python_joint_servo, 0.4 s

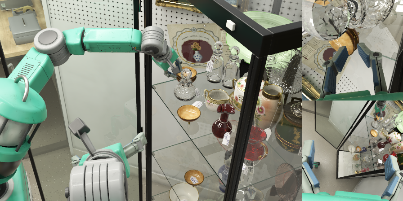R joints 152 54 85 123 142 47 -14, 295 -86 698, 26 82 -51, 95 -14 26, 116. L joints 119 47 68 78 82 72 -42, 689 455 450, 52 22 -83, -80 -22 -56, 21. Torso joints 395. Base. Camera 187 -604 1233, 28 73 -62, 94 -35 0
right.servo_j([2.647, 0.944, 1.475, 2.139, 2.479, 0.820, -0.242])
right.gripper.move(0.116)
left.servo_j([2.076, 0.822, 1.179, 1.358, 1.428, 1.255, -0.740])
left.gripper.move(0.021)
torso.move(0.395)
base.move(0.000, 0.000, 0.000)

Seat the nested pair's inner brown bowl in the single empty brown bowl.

left.servo_j([2.040, 0.809, 1.170, 1.329, 1.418, 1.215, -0.740])
